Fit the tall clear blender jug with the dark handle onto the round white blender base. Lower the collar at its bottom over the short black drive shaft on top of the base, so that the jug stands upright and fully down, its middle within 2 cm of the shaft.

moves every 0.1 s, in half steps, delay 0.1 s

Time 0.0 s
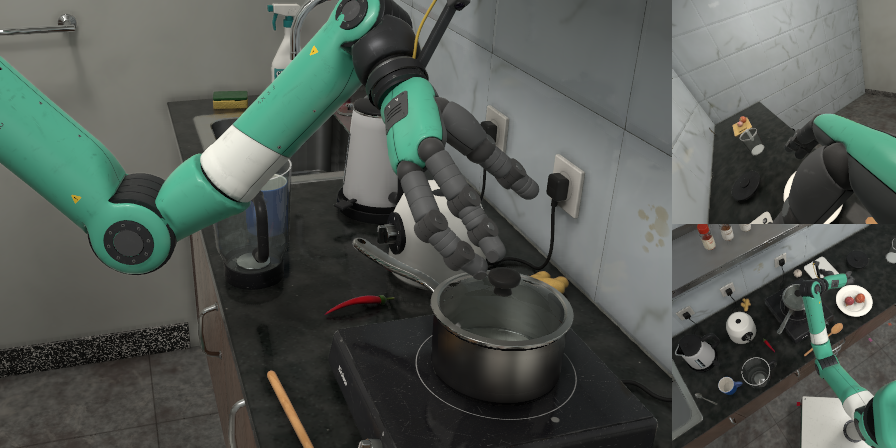C527 R538585419571562467455504411119t521486652i530630654m506630655

hold
Rt500498500i500503499m500501500
Rt500490496i500512494m500507496
Rt499481490i500519489m500514491
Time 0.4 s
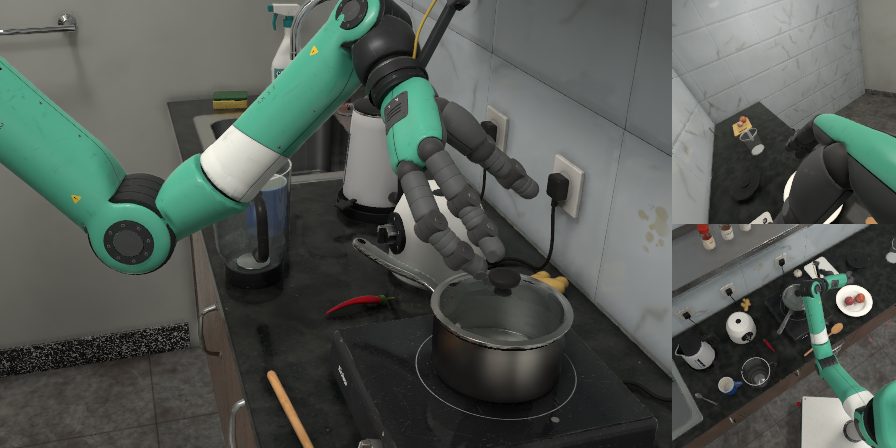C527 R538585419571562467455504411119t521485651i530631653m506631654

Rt500476484i500524482m500523483
Rt501479484i500520482m500523482
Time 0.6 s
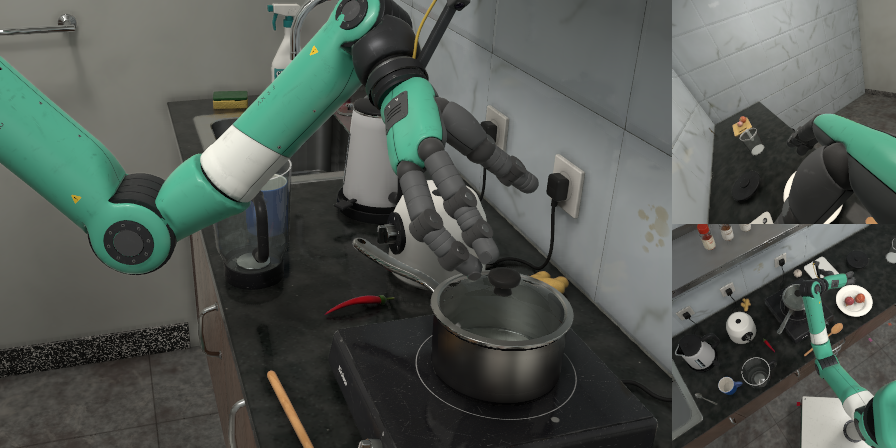C527 R538585419571562467455504411119t521473646i530643647m506640649

Rt501487488m500515487
Rt497494493i500506493m500508492
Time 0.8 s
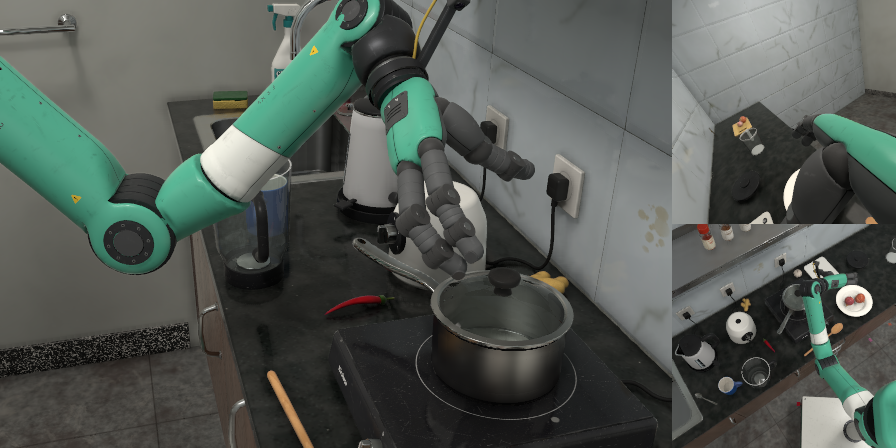C527 R538585419571562467455504411119t522458634i530658633m506657635

Rt499498496m500503497
Rt500499498
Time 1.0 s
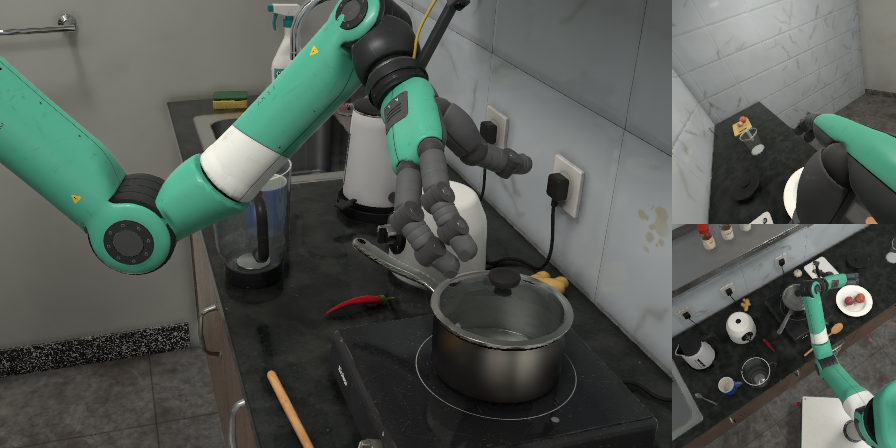C527 R538585419571562467455504411119t520456631i530659631m506659632

R498500503497500501500
R492500509496498502500
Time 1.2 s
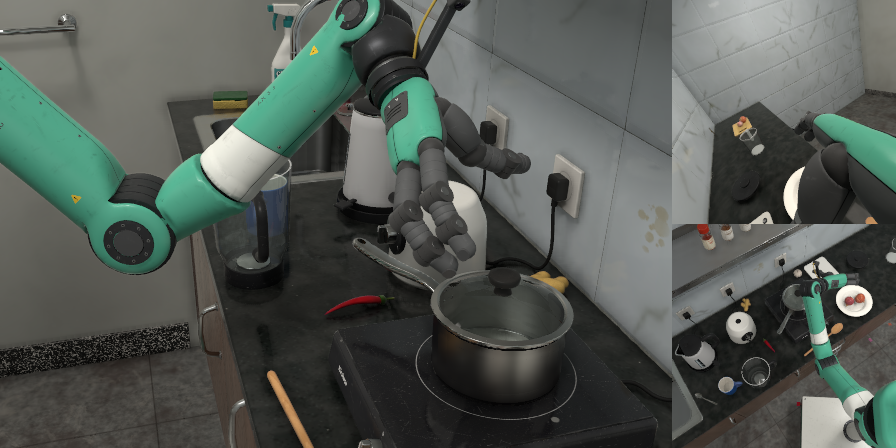C527 R538585419571562467455504411119t520456630i530660631m506660632

R481498521489494505500
R471498533484492506500
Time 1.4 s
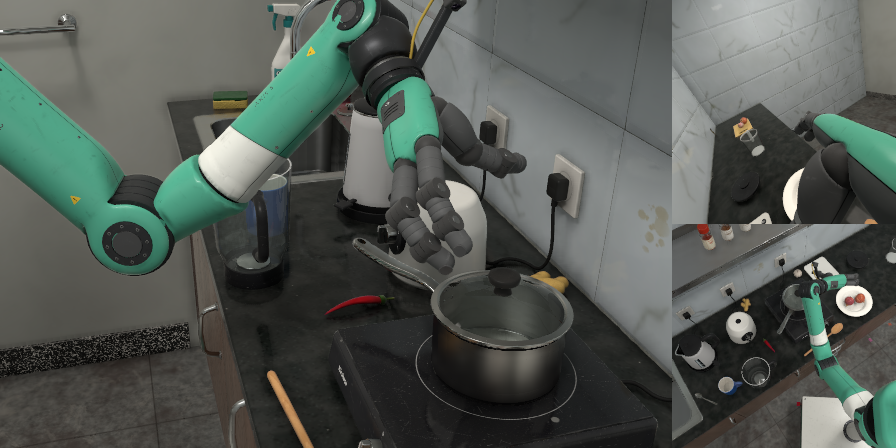C527 R537585420571562467456501410119t521456630i530660630m506660632

R460498546479490510500
R454498551472488513500
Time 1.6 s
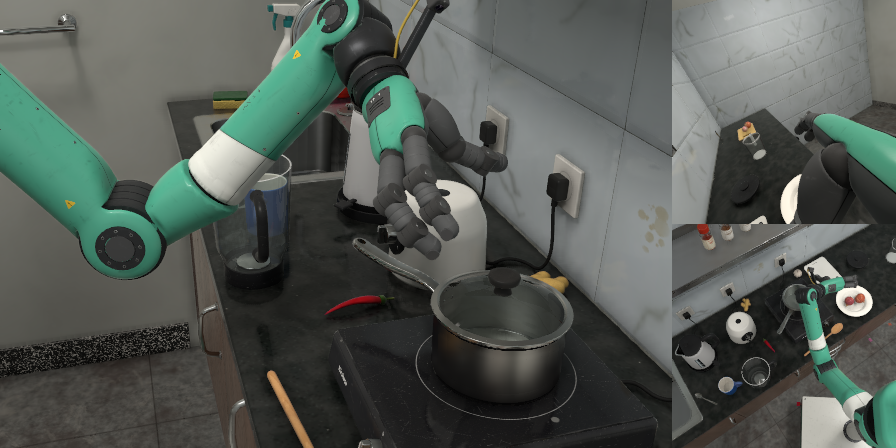C527 R533585424570562465460493409119t521456630i530660630m506660632

R455500554469486513500
R456500552471484512500
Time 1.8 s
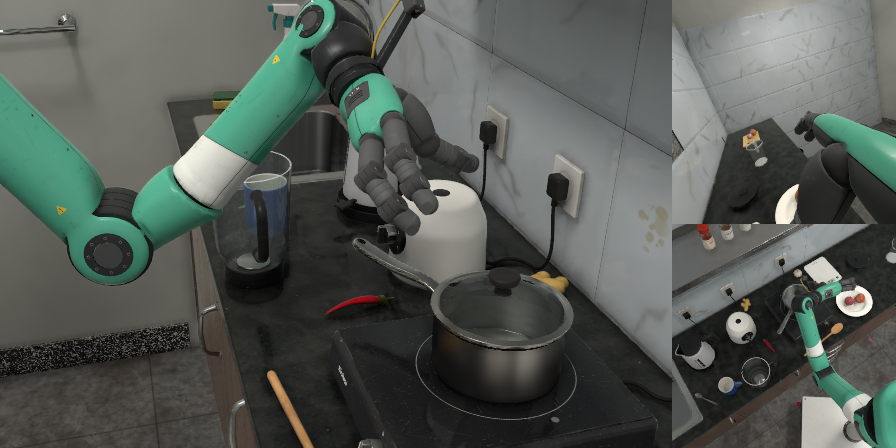C527 R528585430569561461465481408119t521456630i530660630m506660632

R454500551471484512500
R452500554469486513500
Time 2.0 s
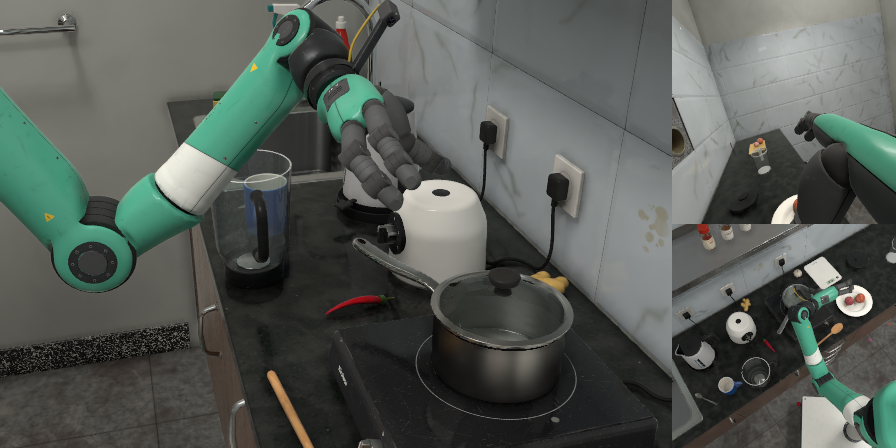C527 R521584437568559458474466410119t521456630i530660630m506660632

R452502557469486513500
R452502557469486513500
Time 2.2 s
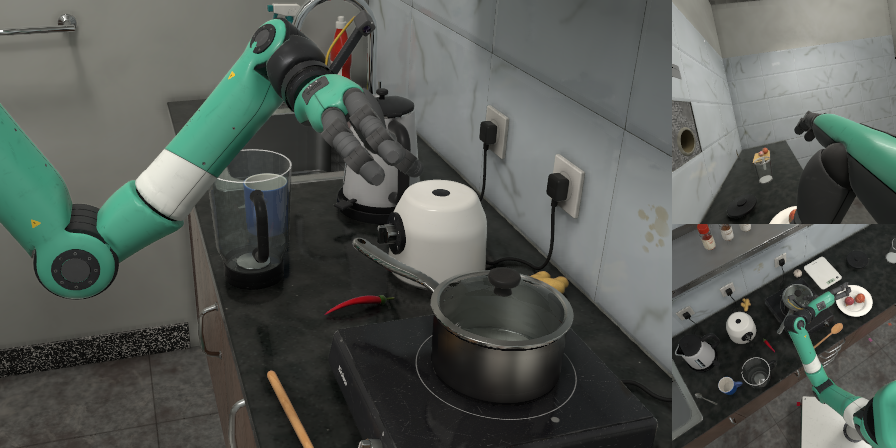C527 R517584442568558455479457412119t521456630i530660630m506660632

R452502557471486514500
R452502557471484514500
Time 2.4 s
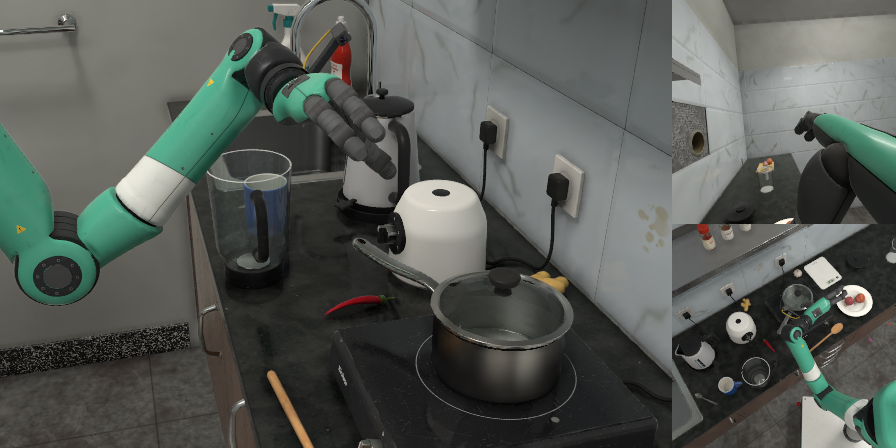C527 R511585448567556452486446417119t521456630i530660630m506660632

R452504554469484513500
R452504554471486512500
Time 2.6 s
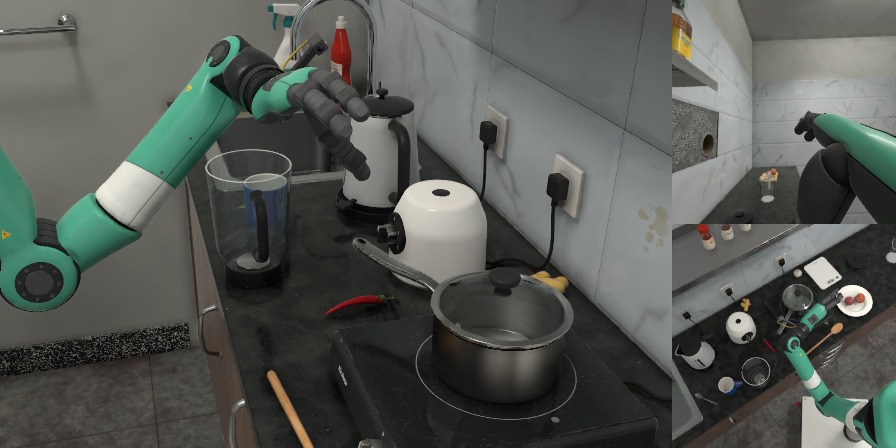C527 R506585454567554450495436423119t521456630i530660630m506660632

R452504557471486512500
R452504557471484514500
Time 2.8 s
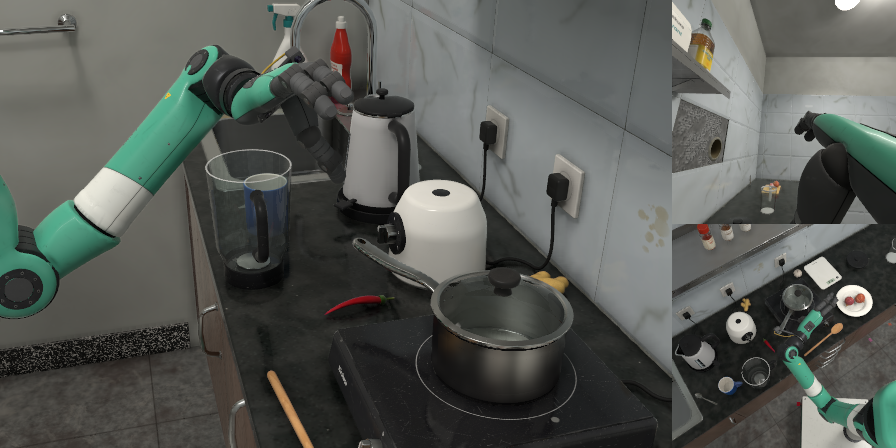C527 R500585460568551447502427431119t521456630i530660630m506660632

R453506555471484514500
R453508555469486513500
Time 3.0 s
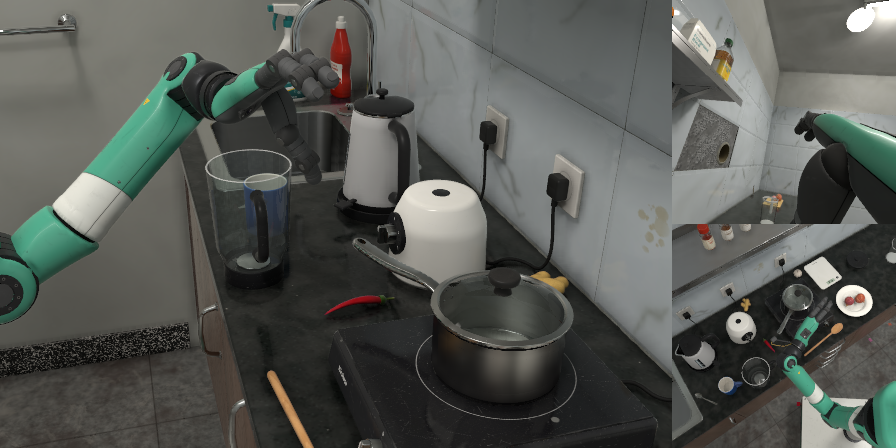C527 R495585467568549445510420441119t521456630i530660630m506660632

R452508557469486513500
R452508557471484514500
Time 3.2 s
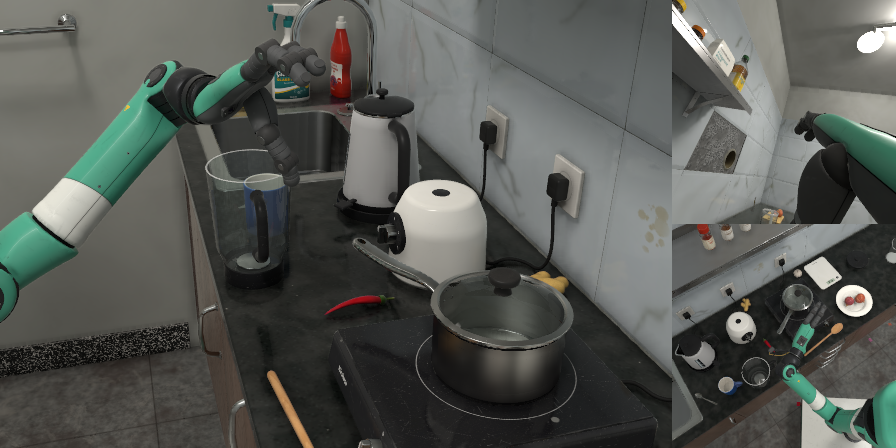C527 R489586473569545443517414452119t521456630i530660630m506660632

R454508558471484514500
R455508557472484513500
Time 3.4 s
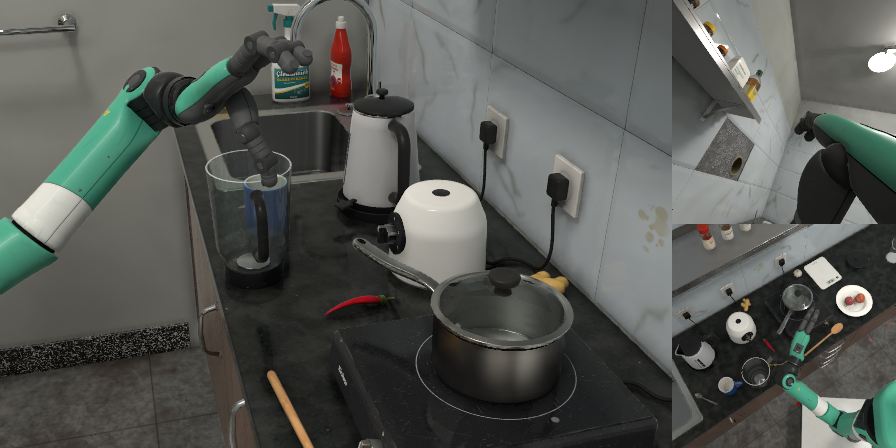C527 R482586481570542442526409466119t521456630i530660630m506660632

R455510557471484514500
R455512557469486513500
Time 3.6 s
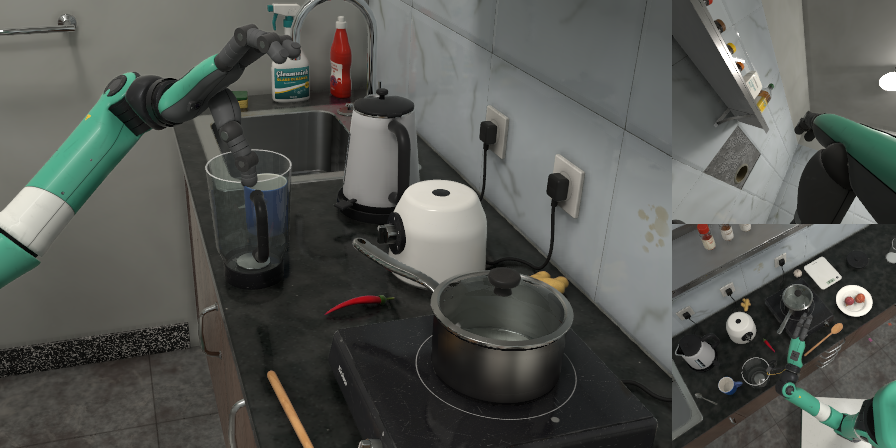C527 R478587486571539442530408475119t521456630i530660630m506660632

R454512558469486513500
R454514558471484514500
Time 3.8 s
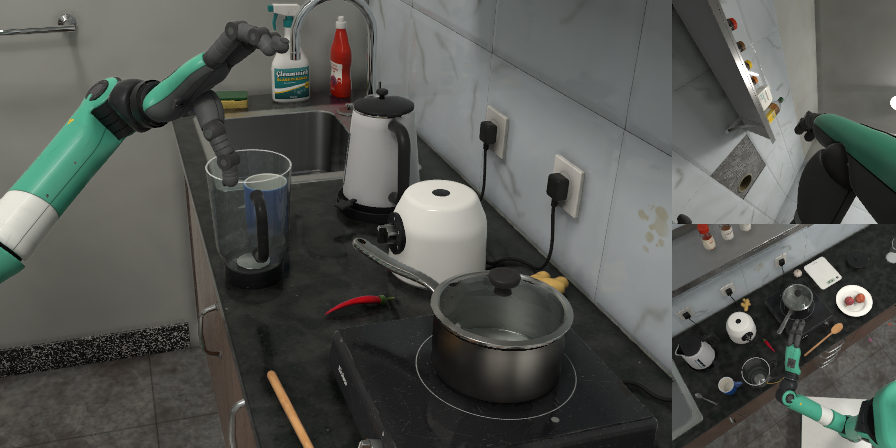C527 R472588493573535441537408492119t521456630i530660630m506660632

R455514557471484514500
R455516557471486514500
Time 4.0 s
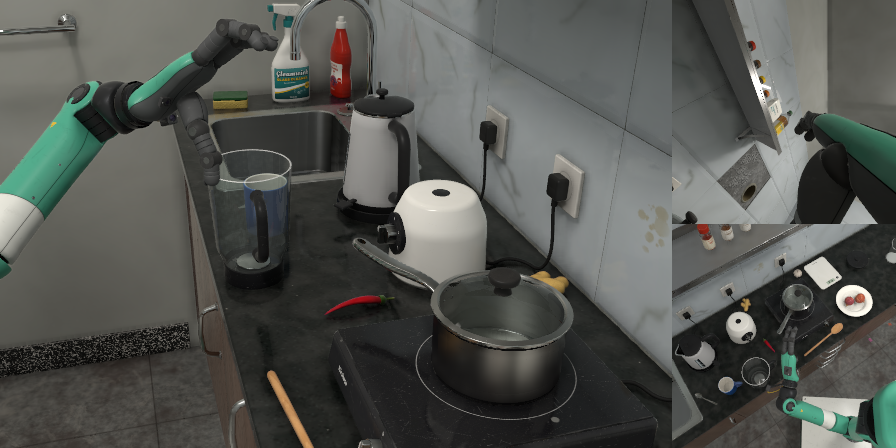C527 R468589498575533442541409501119t521456630i530660630m506660632

R457518558471486514500
R457518558471486514500
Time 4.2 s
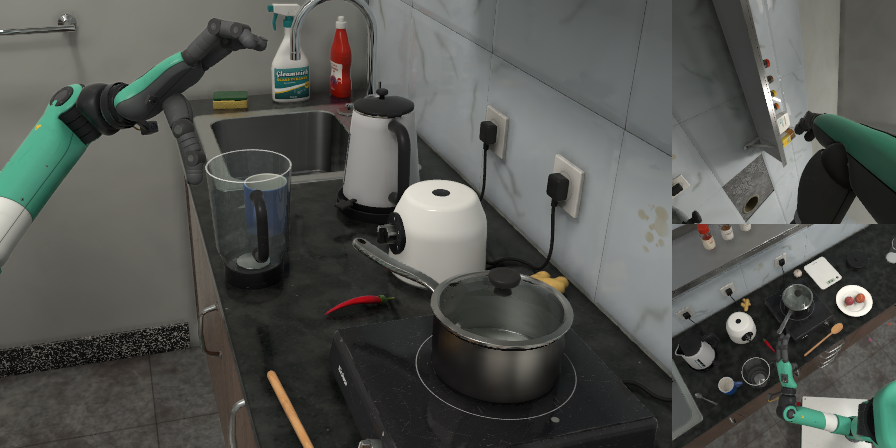C527 R461591506576529442546413518119t521456630i530660630m506660632

R457518558471484514500
R457520558471484514500
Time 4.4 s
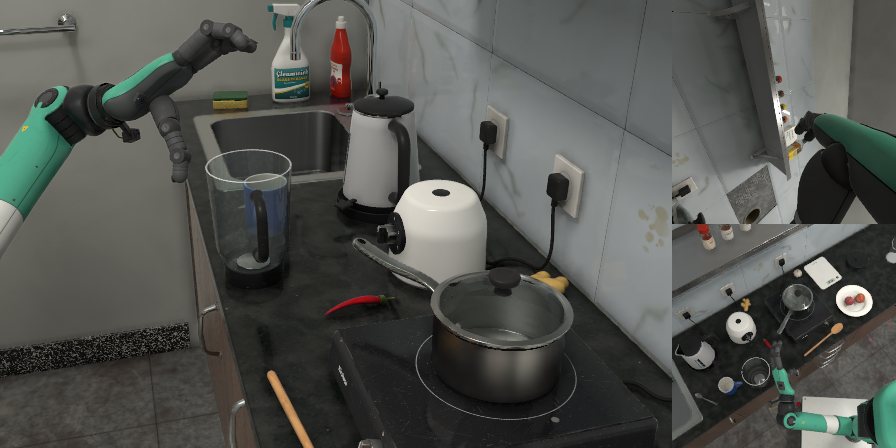C527 R456593512578526444549418530119t521456630i530660630m506660632

R458524559470486516500
R461526558470486516500
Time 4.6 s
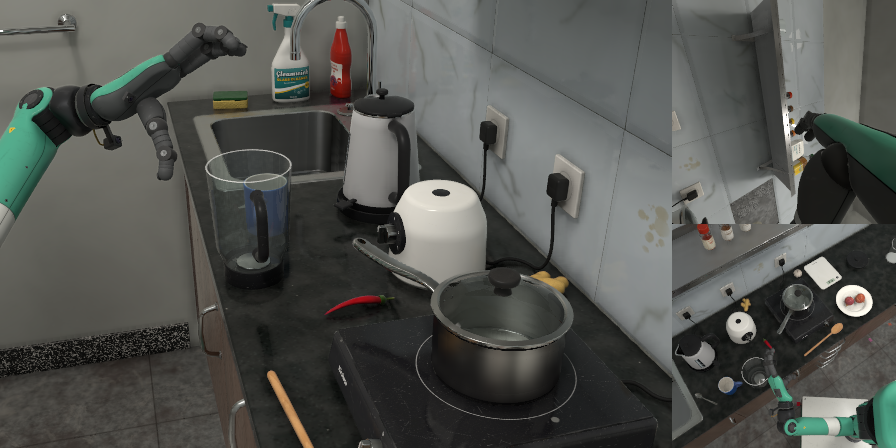C527 R453594517580524445550423539119t521456630i530660630m506660632

R461526558471484514500
R461528558471484514500
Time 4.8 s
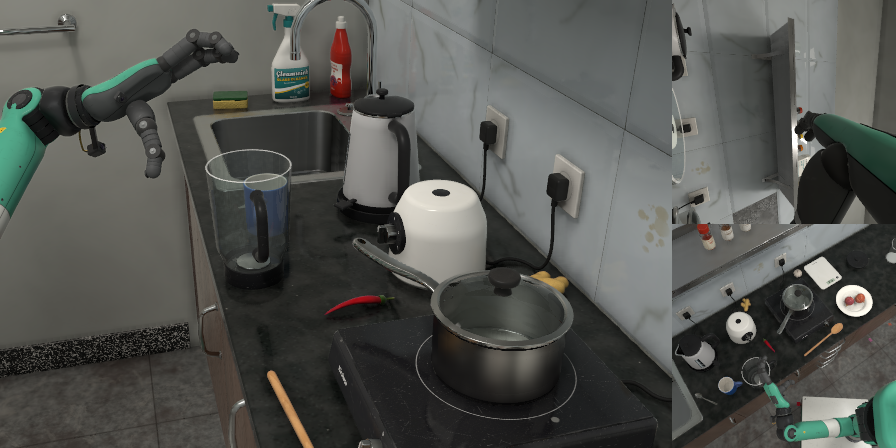C527 R448597524582522447552431551119t521456630i530660630m506660632

R464532558471486514500
R467536557471486514500
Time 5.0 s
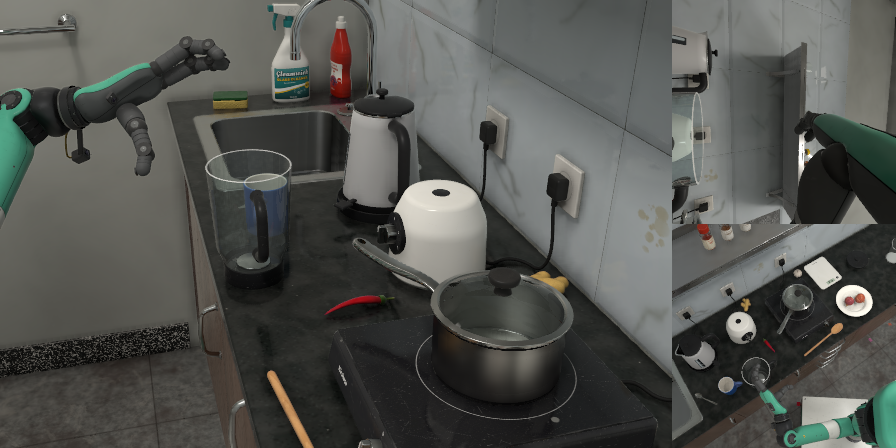C527 R443601532584519449552443564119t521456630i530660630m506660632

R468538555470484516500
R469542554470484516500
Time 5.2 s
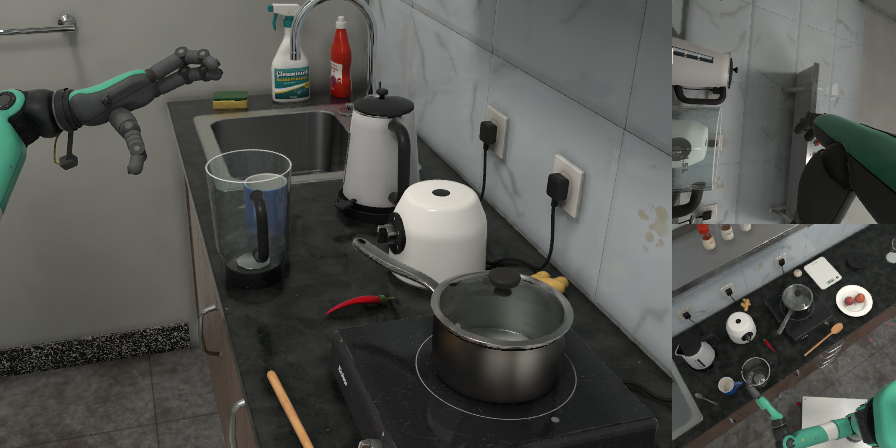C527 R440604536585518451551451571119t521456630i530660630m506660632

R475546553471486514500
R478550550471486514500
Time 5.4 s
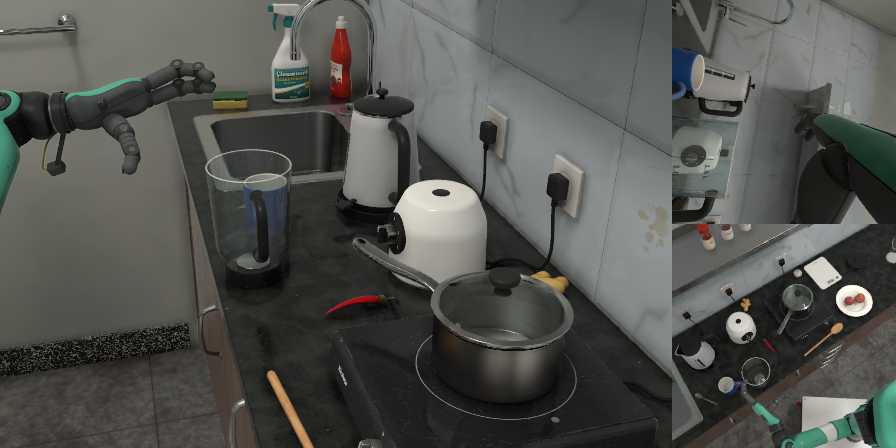C527 R437609542587517454549463579119t521456630i530660630m506660632

R483552547471484514500
R488556543471484514500
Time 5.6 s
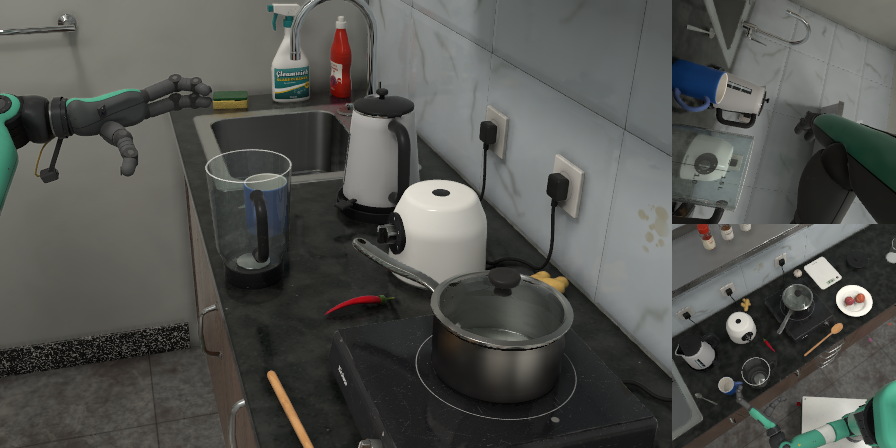C527 R435614548589516457546475585119t521456630i530660630m506660632

R494554534474486514500
R498546525478488512500
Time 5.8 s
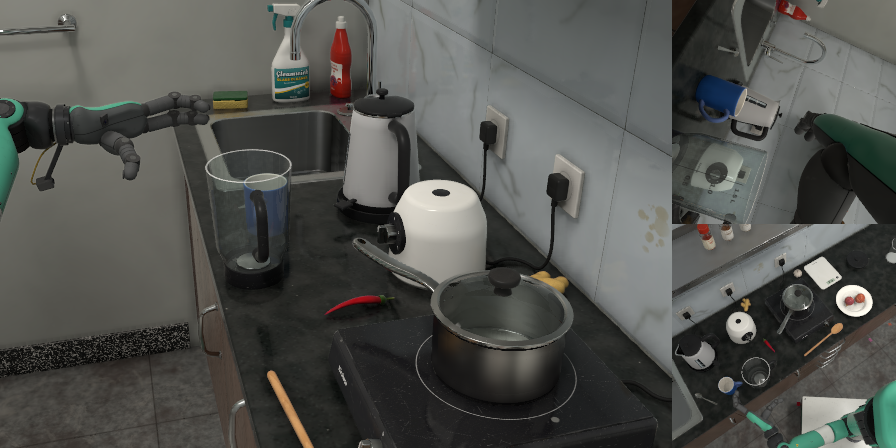C527 R434621553590516460542487590119t521456630i530660630m506660632

R501536517484492509500
R502524511491494506500
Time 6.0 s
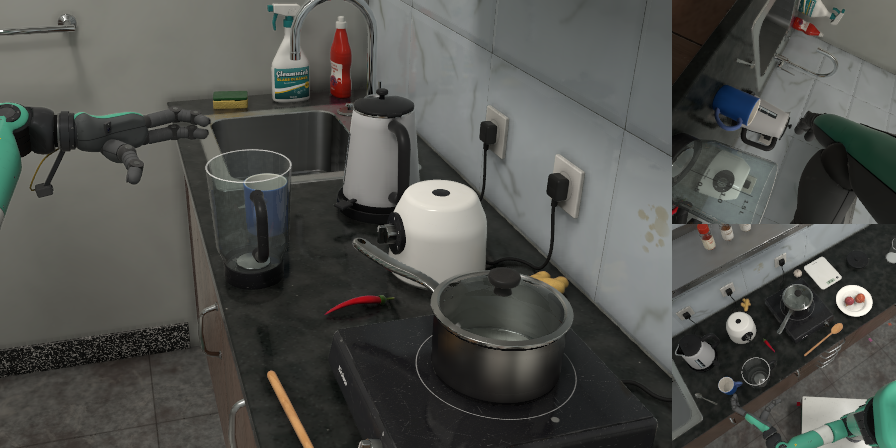C527 R433626555591516462539496592119t521456630i530660630m506660632

R501512506495496504500
hold
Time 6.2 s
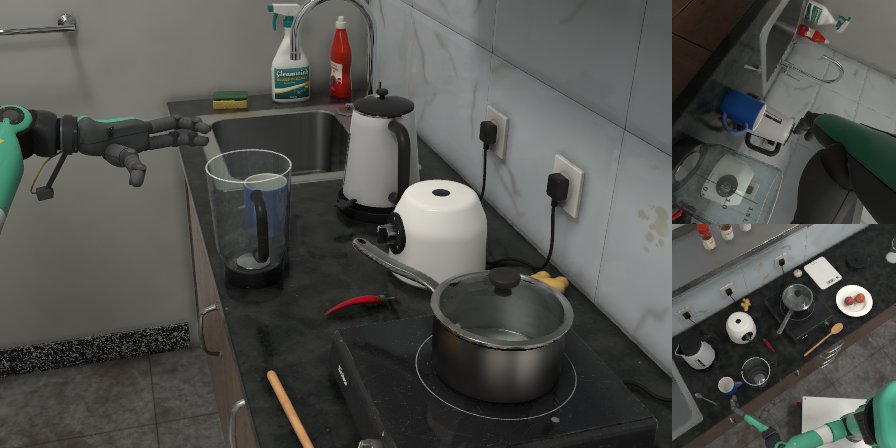C527 R434628556592517464537500593119t521456630i530660630m506660632

hold
R501500498
R507504497
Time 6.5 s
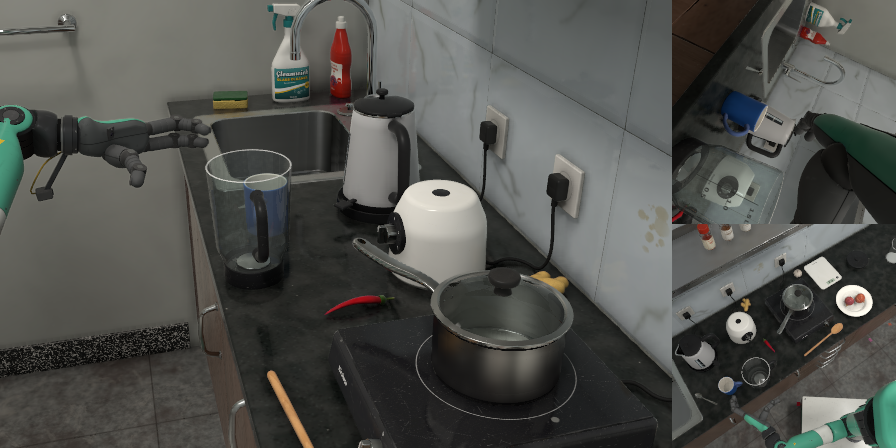C527 R434628557592517464537500593119t521456630i530660630m506660632

R516510494
R531520489
